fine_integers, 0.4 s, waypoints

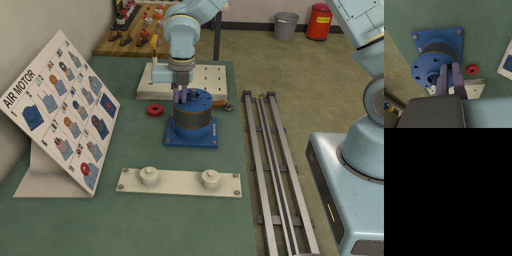R 523 -160 113, 1 1 -100, 99 12 1, 8. Base. Camera 463 624 574, 3 -81 -58, -100 -5 2
52262,-16004,11333,20800,23540,157,804,0,0,0

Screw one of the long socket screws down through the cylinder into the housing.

52362,-15693,11227,29117,11947,110,0,-1,1,1
